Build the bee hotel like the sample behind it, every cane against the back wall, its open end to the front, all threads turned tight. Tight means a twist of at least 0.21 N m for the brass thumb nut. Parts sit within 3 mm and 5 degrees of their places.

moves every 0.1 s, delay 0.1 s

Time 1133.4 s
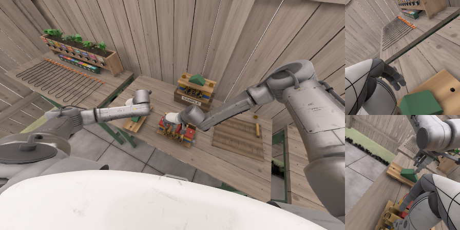C556 R496659337493600496414496551009t516533634i516569635m507547574r489545568e593559323 L433669378496600501593504462063t512489634i525409635m507410636r489457571e390602315

R558491498501523500500t500499500i500501500m500501505r500499502e550498475
R565497500501526500500m500501504e551502470
R565499501500526499500m500500502
R564500502500527499500m500500501
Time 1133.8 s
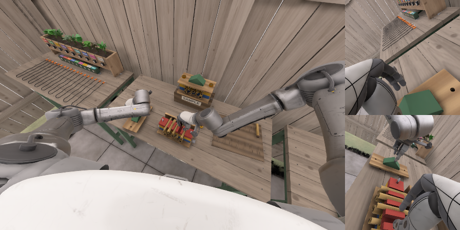C556 R517654336492600499433495574010t516532634i516569635m507547579r489543571e611556314 L433669378496600501592504462063t512489634i525409635m507410636r489457571e389602315

R564500503500527499500t500501500e538502466
R564500503500528499500t501507499i501495499m499500500r500500499e535497467
R564501504500529498500t500501500i500499500m499500501r499500500e529496470
R562503505500530498500t501507498i501494498m500500499r500500499e524500472
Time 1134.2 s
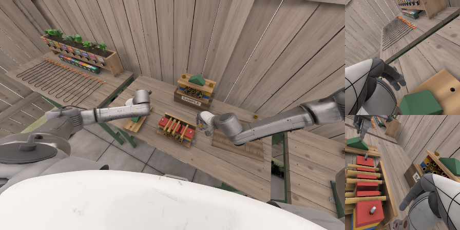C556 R543653338492600502466496594009t516533634i517569635m507547580r489543571e629556300 L432669378496600501592504462063t512489634i525409635m507410636r489457571e389602315

R560504506500530498500t499496501i499502501m500500501r500500501e519500476
R557505507500531499500e514503480
R554506508500531498500e510504485
R552507508500531498500e506504490
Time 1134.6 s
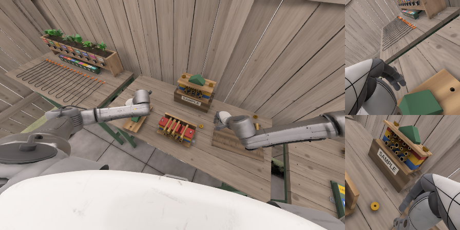C556 R568655341495600504509496600007t516534634i517568635m507547580r489543571e637556289 L432669378496600501592504462063t512489634i525409635m507410636r489457571e389602315

R550507508500530498500e503501495
R550507509500530498500
R550507510500531499500
R550507509500531499500e499505500
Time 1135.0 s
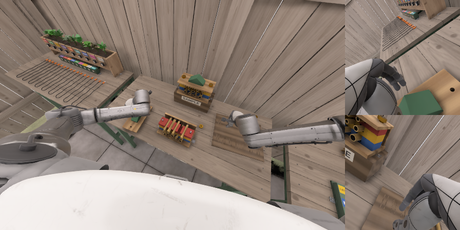C556 R589658345499600505550496586010t515532635i516569636m507547580r489543572e640557284 L432669378496600501592504462063t512489634i525409635m507410636r489457571e389602315

R550507509499531499500e498502503
R550507510499531498500e496503506
R550507510499531498500e495505507
R549506510500530499500e495505507
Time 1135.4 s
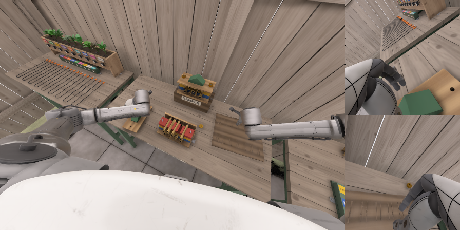C556 R610661349501600504582497557010t515532635i516569636m507547580r489543572e640557284 L432669378496600501592504462063t512489634i525409635m507410636r489457571e389602315

R549506509500530499500e493505510
R549507509499531499500e491507512
R550507510499531499500
R550506510499531499500
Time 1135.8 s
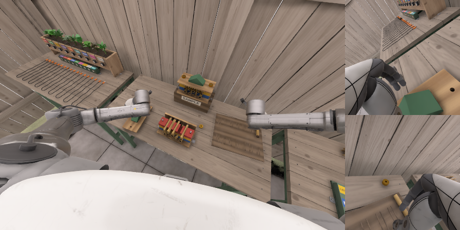C556 R631664353503600502599497517010t515532635i516569636m507547580r489543572e639559286 L432669378496600501592504462063t512489634i525409635m507410636r489457571e389602315

R548508510499530499500
R543517509499527500500
R536526507500522500500
R522529504500514499500
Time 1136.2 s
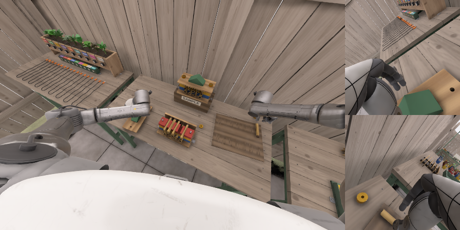C556 R651668356503600499597497475010t515532635i516569636m507547580r489543572e633566291 L432669378496600501592504462063t512489634i525409635m507410636r489457571e389602315

R508526501e479526513
R500515499e487514508
R499505499501500499500
hold
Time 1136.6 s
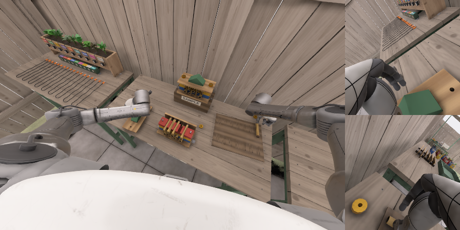C556 R657679357503600498593496463010t515532635i516569636m507547580r489543572e627575295 L432669378496600501592504462063t512489634i525409635m507410636r489457571e389602315

hold
R499499500
hold
R498498500
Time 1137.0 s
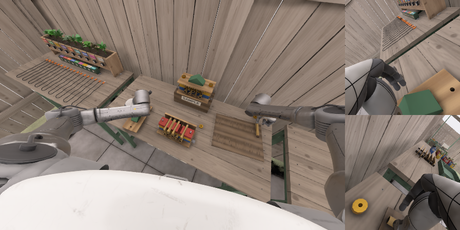C556 R657679358504600498593496463010t515532635i516569636m507547580r489543572e626576296 L432669378496600501592504462063t512489634i525409635m507410636r489457571e389602315

R498498500
hold
hold
hold
R500507498
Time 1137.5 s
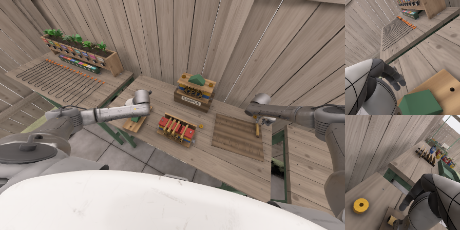C556 R657679358504600498593496463010t515532635i516569636m507547580r489543572e626576296 L432669378496600501592504462063t512489634i525409635m507410636r489457571e389602315

R500515498
R500520498
R500517498
R499510499
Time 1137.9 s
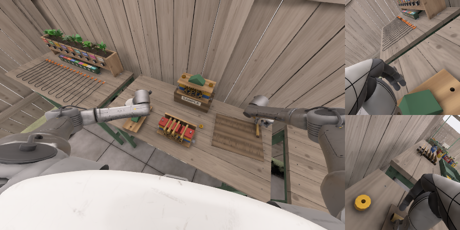C556 R657684358504600498593496463010t515532635i516569636m507547580r489543572e623581296 L432669378496600501592504462063t512489634i525409635m507410636r489457571e389602315

R499503498
Rt500503500i500498500
R500500498t501505500i501495500
Rt501506500i501494500
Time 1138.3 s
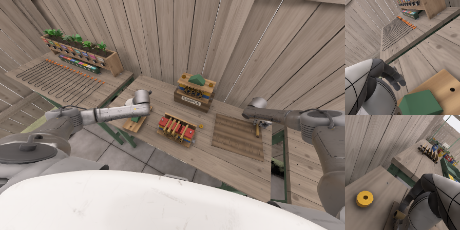C556 R657687358504600499593496463009t516533634i516569636m507547580r489543572e622583297 L432669378496600501593504462063t512489634i525409635m507410636r489457571e389602315

Rt501506500i500494500
Rt500502499i500498499
Rt501510497i501491497m500500498r500500498
Rt502518494i503484494m500500496r500500497
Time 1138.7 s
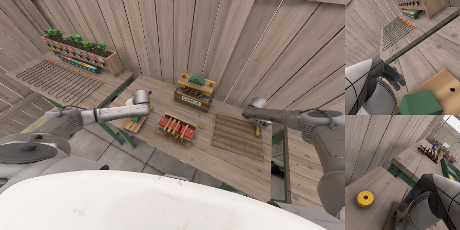C556 R657687358504600499593496463005t516535635i517565636m507547580r489543572e622583297 L432669378496600501592504462063t512489634i525409635m507410636r489457571e389602315

Rt502524492i503480492r500500497
Rt502523492m500500497r500500497
Rt502523492i503480492m500500497r500500497
Rt502522492i504480492m500500497r500500497
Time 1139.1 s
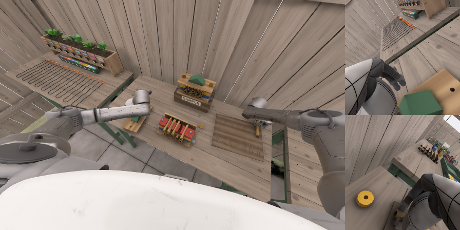C556 R657687358504600499593496463003t516536634i517563635m507547577r489543568e622583297 L432669378496600501592504462063t512489634i525409635m507410636r489457571e389602315

Rt502522492m500500497r500500497
Rt502522492m500500497r500501497
R500498498t502522492m500500497r500501497
R500489498t502522492m500500497r500501497
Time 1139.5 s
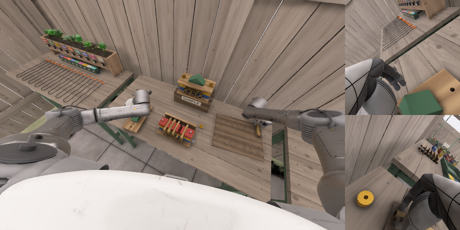C556 R657687358504600499593496463003t516537634i519564635m507547573r489544565e622583297 L432669378496600501592504462063t512489634i525409635m507410636r489457571e389602315

R498477498500498500500t502522492m500500497r500501497
R489465496500492500500t502522492m500501497e522467492
R477460492500485500500t502522492r500501499e526459489
R464468488500477500500t502522492m500501498r500502499
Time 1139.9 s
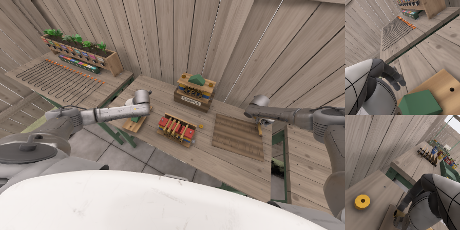C556 R655679357504600499594496467003t516537634i519564635m507547569r489545561e628575294 L432669378496600501592504462063t512489634i525409635m507410636r489457571e389602315

R455481486500471501500t503522492
R451489485499468501500t503522492
R451490485499468501500t503522492
R451490485500468501500e508489491
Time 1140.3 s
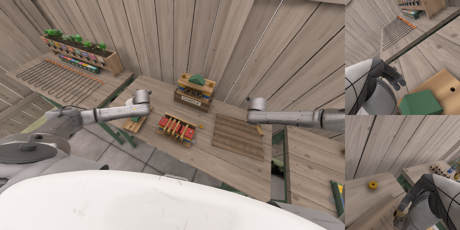C556 R639669353505600501600495505003t516537634i519564635m507548567r489547560e637563287 L432669378496600501593504462063t512489634i525409635m507410636r489457571e389602315

R451490485500468501500e507489492
R450490486500468501500e505492494
R451490485500468501500e504494495
R451490485500468501500
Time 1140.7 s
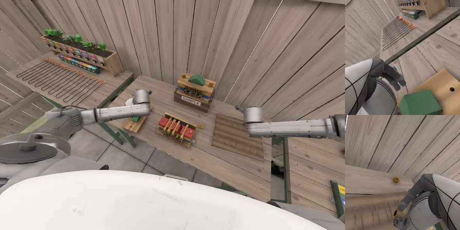C556 R618665347504600502587495548003t516537634i519564635m507548567r489547560e640559283 L432669378496600501592504462063t512489634i525409635m507410636r489457571e389602315

R452490485499468501500
R452490486499467501500
R451490486500467501500e500495501
R451490485500468501500e498495504
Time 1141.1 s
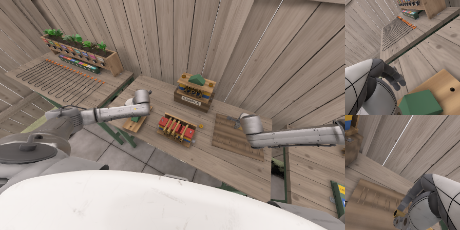C556 R599661342503600503557496582003t516537634i519564635m507548567r489547560e642557281 L432669378496600501593504462063t512489634i525409635m507410636r489457571e389602315

R451490486500468501500e496495507
R451491486500467501500e496494508
R451490486500467501500
R449490486500468500500
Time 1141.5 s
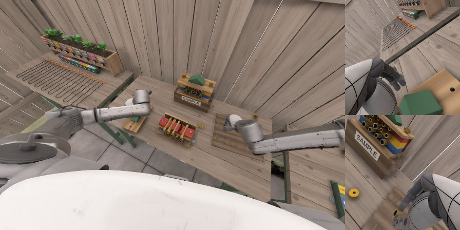C556 R578657337501600504515496599003t516537634i519564635m507548567r489547560e641555284 L432669378496600501592504462063t512489634i525409635m507410636r489457571e389602315

R447491487499468500500e487496520
R442493488499467501500e480496528
R439494490500467501500e475496533
R435495492500469501500e469497538
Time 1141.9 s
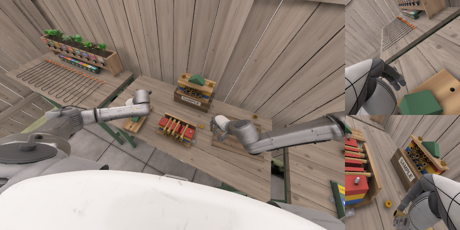C556 R556654332499600504469496595003t516537634i519564636m507548567r489547560e636554292 L432669379496600501592504462063t512489634i525409635m507410636r489457571e389602315

R433496493499470500500e461497542
R432498494499471500500e454498543
R432499495500473501500e451500540
R438506496500475501500t505522492e450504535
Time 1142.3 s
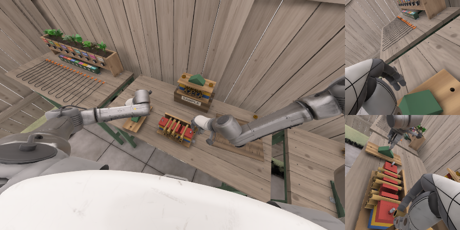C556 R529652329498600502432497573003t516537634i519564635m507548567r489547560e620553308 L432669378496600501593504462063t512489634i525409635m507410636r489457571e389602315

R446513497500478501500t506522492
R466520497500486501500t506522492
R485522498t506522492
R498516499500499501500t506522492
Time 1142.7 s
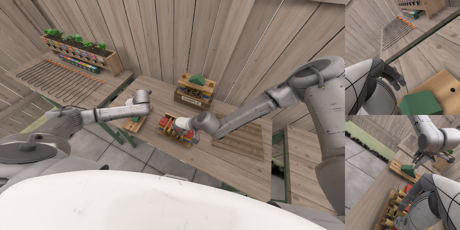C556 R508657328497600501414497550003t516537634i519564636m507548567r489547560e603556319 L433669378496600501593504462063t512489634i525409635m507410636r489457571e390602315

R501506499t506522492
Rt506522492
R500499499t506522492
Rt506522492
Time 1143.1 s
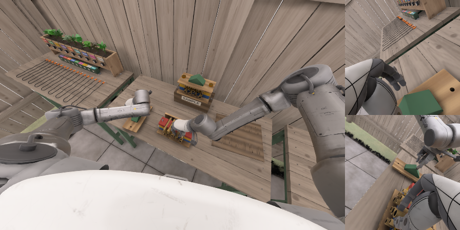C556 R507661328496600501413496549003t516537634i519564636m507548567r489547560e602561319 L432669378496600501592504462063t512489634i525409635m507410636r489457571e389602315

Rt507522492
R502499499t507522492
R503499498t507522492
Rt507522492
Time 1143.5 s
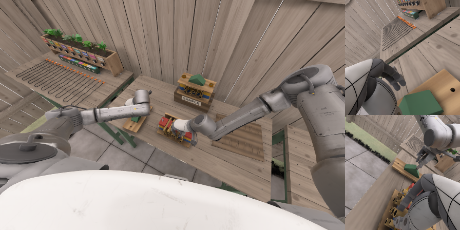C556 R507661328496600501413496550003t516537634i519564636m507548567r489547560e602561319 L433669378496600501593504462063t512489634i525409635m507410636r489457571e389602315

Rt507522492
Rt507522492
Rt507522492
R500500501499501500500t507522492
R500501504495504502500t508522492
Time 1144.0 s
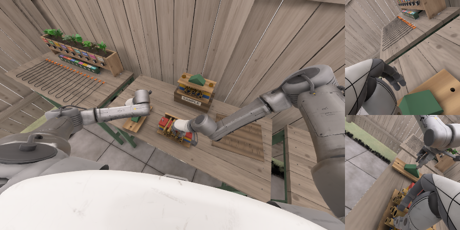C556 R507661328496600501413496550003t516537634i519564636m507548567r489547560e603561319 L432669378496600501593504462063t512489634i525409635m507410636r489457571e389602315

R500504506494505503500t508522492
R500508505494504502500t508522492
R501510504497503501500t508522492
R503509505t508522492
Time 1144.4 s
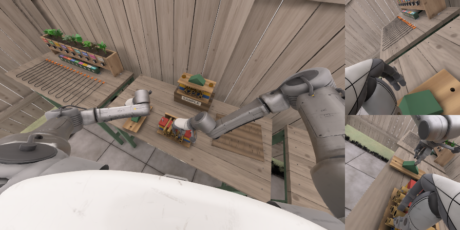C556 R507664330494600493416498555003t516537634i519564636m507548567r489547560e603563318 L432669378496600501593504462063t512489634i525409635m507410636r489457571e389602315

R504507505t504512497i500490497
Rt500501500i500501500
Rt500499500
R501499501500500500500
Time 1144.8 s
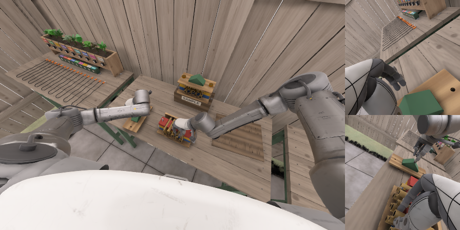C556 R508666331493600493417498556005t516536635i519565636m507548567r489547560e603565318 L432669378496600501593504462063t512489634i525409635m507410636r489457571e389602315

Rt500500499i500501500
Rt500500499
Rt500498499i500503500
hold
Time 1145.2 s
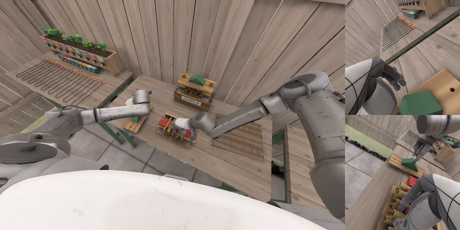C556 R508666332493600493417498556007t516534634i519566636m507548567r489547560e603565317 L432669378496600501592504462063t512489634i525409635m507410636r489457571e389602315

Rt500498500
Rm500499502r500499502
Ri499502500
hold
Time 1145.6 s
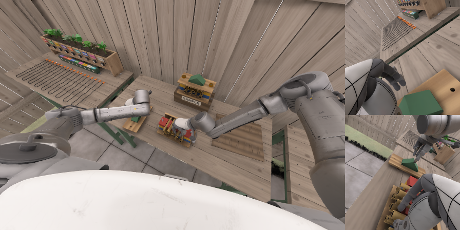C556 R508666332493600493417498556009t516532634i519567635m507548568r489547561e603565317 L432669378496600501593504462063t512489634i525409635m507410636r489457571e389602315

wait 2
Ri500503501
R501496499 L501501498
R501487499e500486503 L501506497
R506477499500502500500e504478502 L502513496
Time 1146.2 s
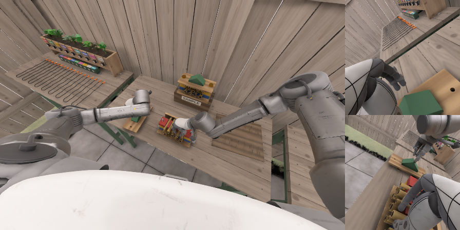C556 R508666332493600493417498556010t516532634i518568636m507547569r489546562e603565317 L432669378496600501593504462063t512489634i525409635m507410636r489457571e389602315

R520471497501506499500i499499499m500500505r500498504e518471495 L502517496
R536471496501510499500m500500507r500498506e532472485 L502518496
R548477495501514499500i498499500r500498507e539478477 L502516498
R555484495501516498500m500500502r500499505e542483471 L501514498t500498500i500503500m500503500
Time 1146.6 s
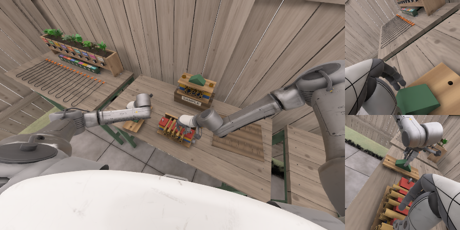C556 R516655331493600495422498562010t516532634i518569635m507547573r489544565e611555315 L433676377496600501593504462063t512489634i525409635m507410636r489457571e392605314

R557488494502516497500m500500502e541488467 Lt501495500i500505500m500505500
R556488495501516497500m500500502r500500502e538487465 L500501499i500505500m500505500
R555488495501517498500e535484465 L500499499t501495500i500505500m500505500
R555488495501517497500m500500502 L500499499500499499500t501496500i500505500m500505500
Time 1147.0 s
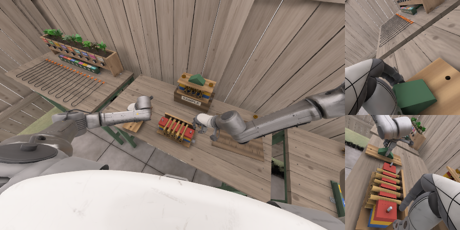C556 R538650330495600498438499578010t516532634i516569636m507547577r489543570e627549301 L433680377496600501592504462055t513485634i525414635m507414636r489457571e392606313

R555489495501516497500m500500502 Lt500501500i500505500m500506500
R553487495500515497500m500500502 Li500505500m500502500
R547489495500514498500m500500502 Lt500498500i501500500
R536492496500511498500 Lt501486498i500503499m500504498r500500498
